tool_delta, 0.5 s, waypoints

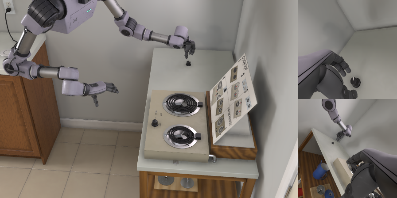R -212 1057 1385, 38 90 20, 71 -42 57, 96, tips 15 -12 123, 26 105 124, 5 106 125, -16 106 122, -40 102 103. L 270 1122 1927, 0 100 0, -57 0 -82, 43, tips 15 -18 124, 23 -76 125, 5 -76 126, -11 -40 66, -27 -38 59. Base. Camera 1219, 1 61 79, 100 -1 0

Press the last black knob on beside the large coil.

R500500500500500500500t500500500i500500500m500500500r500500500l500500500 L485468532500500512499t500499500i500500500r500500500l500500500
